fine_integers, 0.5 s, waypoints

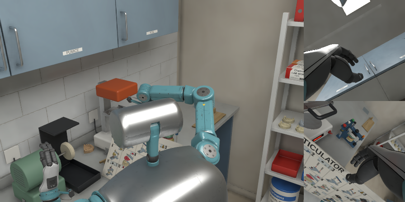R 502 -353 1184, -7 27 -96, 24 -93 -28, 34, tips 15 22 124, 23 71 125, 6 71 125. L 384 216 1344, 85 -7 52, 53 9 -84, 36, tips 15 -21 124, 24 -72 126, 6 -72 125. Base. Camera -560 489 1896, 72 -58 -38, -64 -77 -2
50158,-35305,118400,-28411,-3669,569,3386,1470,2239,12415,2342,7111,12483,647,7141,12488,38415,21620,134355,-7050,8654,-13762,3612,1481,-2120,12423,2375,-7227,12571,633,-7236,12526,0,0,0

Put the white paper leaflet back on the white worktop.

49650,-33334,114331,-28416,-3593,535,3405,1483,2214,12417,2339,7116,12481,644,7148,12484,38418,21634,134356,-7067,8642,-13754,3612,1481,-2120,12423,2375,-7227,12571,633,-7236,12526,-12,-30,0
